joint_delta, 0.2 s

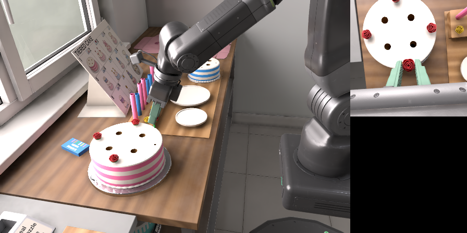R joints -20 23 103 -11 37 27, 527 72 173, 34 0 -94, 1 -100 0, 24. Torso joints 404. Base. Camera 282 734 612, 23 -81 -53, -97 -24 -6

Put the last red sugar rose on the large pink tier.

R471520516480468548497 B500500500
